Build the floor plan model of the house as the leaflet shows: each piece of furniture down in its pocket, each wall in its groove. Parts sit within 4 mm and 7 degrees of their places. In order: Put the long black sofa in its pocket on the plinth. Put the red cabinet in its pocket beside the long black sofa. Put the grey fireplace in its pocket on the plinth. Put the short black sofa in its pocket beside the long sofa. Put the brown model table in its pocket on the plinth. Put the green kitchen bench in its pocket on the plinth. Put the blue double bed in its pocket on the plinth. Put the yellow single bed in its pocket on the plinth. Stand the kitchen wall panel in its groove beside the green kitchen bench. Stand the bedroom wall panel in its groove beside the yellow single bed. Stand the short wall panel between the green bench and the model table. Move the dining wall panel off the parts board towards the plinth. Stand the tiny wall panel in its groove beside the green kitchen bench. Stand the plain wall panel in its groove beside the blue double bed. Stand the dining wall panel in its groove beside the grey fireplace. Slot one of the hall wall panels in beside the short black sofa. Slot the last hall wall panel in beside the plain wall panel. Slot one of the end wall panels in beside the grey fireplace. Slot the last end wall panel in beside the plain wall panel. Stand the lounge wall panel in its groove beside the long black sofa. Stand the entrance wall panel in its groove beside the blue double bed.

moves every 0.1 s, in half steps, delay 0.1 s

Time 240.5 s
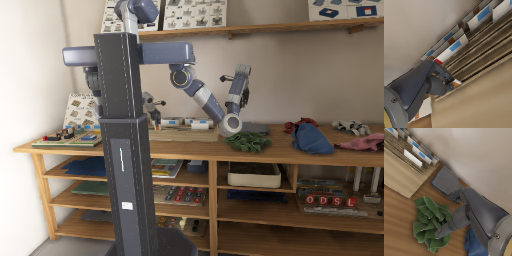C514 R564557585500600500517500598096t515488623i521606624m504606625r487607622l472604602e540563513 L435598668500600500480500402003t515463625i524445626m506445626r490460566l479461560e368563595

Lt502477491i497511496m499508495
Lr500500497l501499497
L499484498t502479492r500500497l501500497e496490509
L499466498
L496440497r500500497l500500498
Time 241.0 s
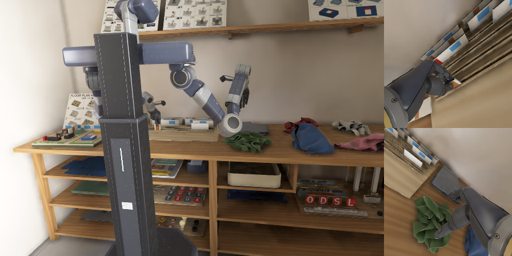C514 R564557585500600500517500598096t515488623i521606624m504606625r487607622l472604602e540563513 L435597668500600500480500402001t515461625i524445626m505445625r490460562l479461556e367563596

L494418497
L473418496497500499500m500509496r500499497l500500498
L445430495494500501500e468472512
L418456494494500501500i497512495l500499498e453486493
L400480492496500500500r499499498e448502471
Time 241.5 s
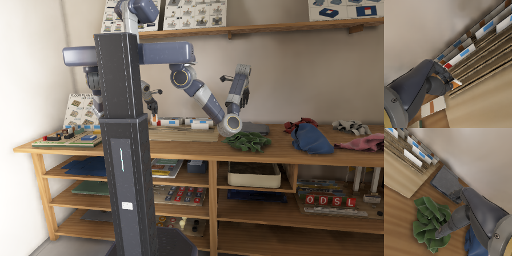C514 R564557585500600500517500598096t515488623i521606624m504606625r487607622l472604602e540563513 L427577667500600498480498402001t515460625i524445626m506444625r491459558l479461553e360556599

L395494490496498500500e449510459
L393500491494498501500e453508459
L393500491494498501500r500498499l500499499e456506460
L396498492494498501500e460502462
L396500492495500503500e462500463
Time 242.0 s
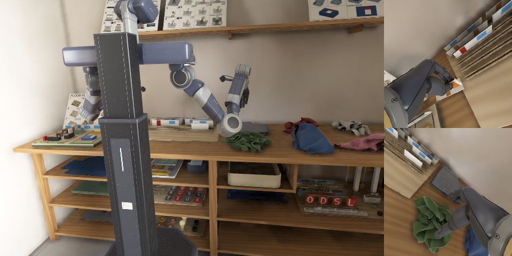C514 R564557585500600500517500598096t515488623i521606624m504606625r487607622l472604602e540563513 L401576665500600494481494402001t514461625i523445626m506445625r490458556l478459551e349558590

L395502490495500503500e465498464
L395500490494498501500e467496468
L395498490494498501500
L396498492494498501500
L394498493495498503500
